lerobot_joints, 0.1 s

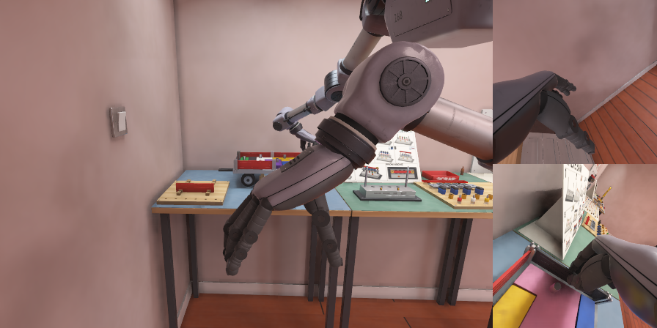R joints 6 48 40 32 -97 145, 137 -736 114, -7 1 -100, -100 1 7, 0, tips 15 38 124, 21 53 125, 5 53 125, -12 43 55, -28 40 50. L joints -22 7 134 1 -76 0, 340 301 222, -1 9 -100, -100 4 2, 96, tips 15 12 123, 26 -105 124, 5 -106 125, -16 -106 122, -40 -102 103. Torso joints 649. Base. Camera 371 614 415, 5 -97 -24, -100 -5 0
{"right_j1.pos": 5.7, "right_j2.pos": 48.4, "right_j3.pos": 39.7, "right_j4.pos": 31.8, "right_j5.pos": -97.0, "right_j6.pos": 145.1, "right_grip.pos": 0, "right_thumb_x.pos": 15.3, "right_thumb_y.pos": 38.2, "right_thumb_z.pos": 123.8, "right_index_x.pos": 20.9, "right_index_y.pos": 52.6, "right_index_z.pos": 125.2, "right_middle_x.pos": 5.0, "right_middle_y.pos": 53.4, "right_middle_z.pos": 125.1, "right_ring_x.pos": -11.8, "right_ring_y.pos": 43.3, "right_ring_z.pos": 55.4, "right_little_x.pos": -27.8, "right_little_y.pos": 40.5, "right_little_z.pos": 50.5, "left_j1.pos": -22.2, "left_j2.pos": 6.5, "left_j3.pos": 134.2, "left_j4.pos": 0.7, "left_j5.pos": -75.8, "left_j6.pos": 0.2, "left_grip.pos": 100, "left_thumb_x.pos": 15.0, "left_thumb_y.pos": 12.0, "left_thumb_z.pos": 123.1, "left_index_x.pos": 25.9, "left_index_y.pos": -105.4, "left_index_z.pos": 124.4, "left_middle_x.pos": 5.0, "left_middle_y.pos": -106.2, "left_middle_z.pos": 125.3, "left_ring_x.pos": -16.1, "left_ring_y.pos": -106.3, "left_ring_z.pos": 121.7, "left_little_x.pos": -39.7, "left_little_y.pos": -102.0, "left_little_z.pos": 103.2, "t1.pos": 648.8, "forward.pos": 0.0, "left.pos": 0.0, "turn_left.pos": 0.0}

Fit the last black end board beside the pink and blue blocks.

{"right_j1.pos": 8.6, "right_j2.pos": 47.1, "right_j3.pos": 35.1, "right_j4.pos": 28.9, "right_j5.pos": -94.8, "right_j6.pos": 143.7, "right_grip.pos": 0, "right_thumb_x.pos": 17.0, "right_thumb_y.pos": 48.2, "right_thumb_z.pos": 120.7, "right_index_x.pos": 20.0, "right_index_y.pos": 46.3, "right_index_z.pos": 123.0, "right_middle_x.pos": 5.0, "right_middle_y.pos": 50.1, "right_middle_z.pos": 123.6, "right_ring_x.pos": -11.7, "right_ring_y.pos": 43.3, "right_ring_z.pos": 55.3, "right_little_x.pos": -27.6, "right_little_y.pos": 40.6, "right_little_z.pos": 50.4, "left_j1.pos": -22.2, "left_j2.pos": 6.5, "left_j3.pos": 134.2, "left_j4.pos": 0.7, "left_j5.pos": -75.8, "left_j6.pos": 0.3, "left_grip.pos": 100, "left_thumb_x.pos": 15.0, "left_thumb_y.pos": 11.9, "left_thumb_z.pos": 123.1, "left_index_x.pos": 25.9, "left_index_y.pos": -105.4, "left_index_z.pos": 124.4, "left_middle_x.pos": 5.0, "left_middle_y.pos": -106.2, "left_middle_z.pos": 125.3, "left_ring_x.pos": -16.1, "left_ring_y.pos": -106.3, "left_ring_z.pos": 121.7, "left_little_x.pos": -39.7, "left_little_y.pos": -102.0, "left_little_z.pos": 103.2, "t1.pos": 648.9, "forward.pos": 0.0, "left.pos": -0.1, "turn_left.pos": 0.0}
